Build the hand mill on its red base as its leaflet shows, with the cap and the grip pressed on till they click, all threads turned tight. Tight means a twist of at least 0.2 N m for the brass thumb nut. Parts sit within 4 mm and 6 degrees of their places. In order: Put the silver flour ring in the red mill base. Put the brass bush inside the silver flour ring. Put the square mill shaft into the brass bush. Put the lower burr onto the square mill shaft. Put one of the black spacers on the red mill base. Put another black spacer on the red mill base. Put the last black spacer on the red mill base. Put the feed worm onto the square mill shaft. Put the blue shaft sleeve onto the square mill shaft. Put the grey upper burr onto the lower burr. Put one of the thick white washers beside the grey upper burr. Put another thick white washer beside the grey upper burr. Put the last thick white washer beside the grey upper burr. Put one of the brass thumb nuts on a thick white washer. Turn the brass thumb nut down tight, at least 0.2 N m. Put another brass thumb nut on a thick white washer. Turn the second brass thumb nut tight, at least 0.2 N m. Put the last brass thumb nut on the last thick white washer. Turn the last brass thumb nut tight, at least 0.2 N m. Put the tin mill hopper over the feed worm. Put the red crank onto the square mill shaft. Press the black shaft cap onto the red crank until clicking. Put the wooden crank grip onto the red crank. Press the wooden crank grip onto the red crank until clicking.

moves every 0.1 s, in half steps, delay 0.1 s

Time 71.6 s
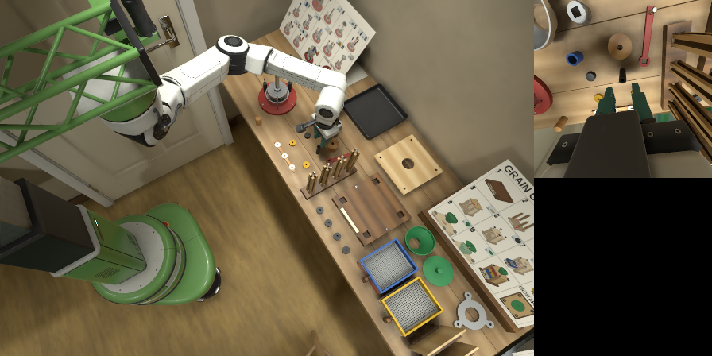C569 R543782395500600500550500414030e470709431

R498530500
hold
R500500500
hold
R500502500
R500518500e502502498
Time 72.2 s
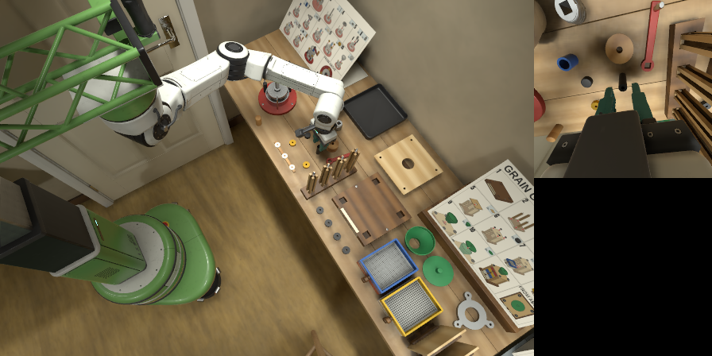C569 R543785395500600500550500413030e469711430

R500534500
R500540500
R500536500
R500522500
hold
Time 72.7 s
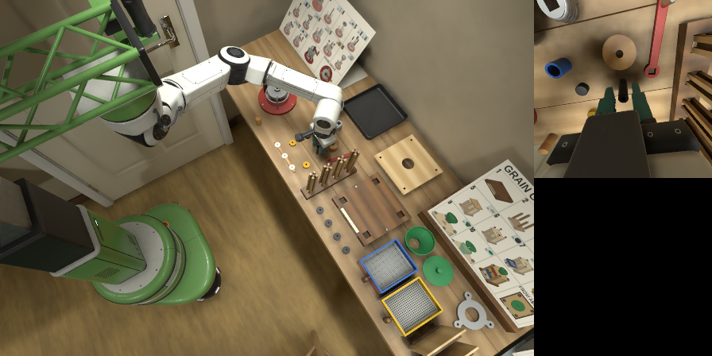C569 R543794395500600500550500413030e469715428

hold
R500498500500500500470
hold
hold
hold
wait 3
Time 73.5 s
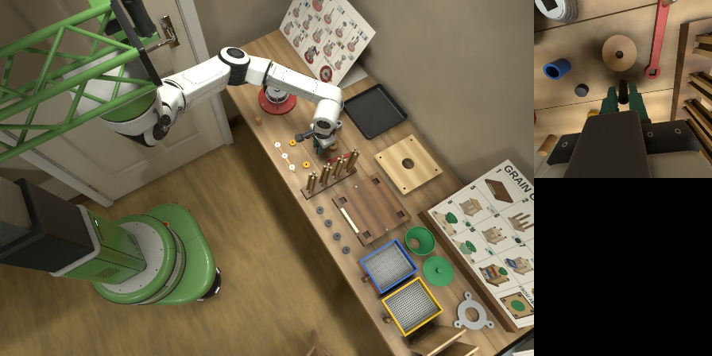C569 R543794395500600500550500413016e469715428

hold
hold
hold
R500476500
R500452500
R500430500e502464518
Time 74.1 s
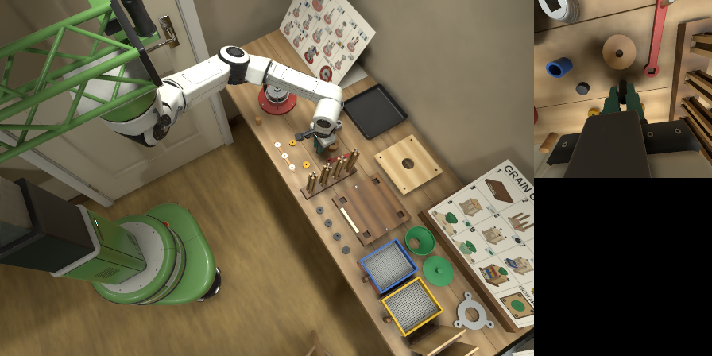C569 R543789395500600500550500413015e469713429

R498420500e502456520
R496416504
R490418512500498500500
R476426528500484500500
R462436546500470502500
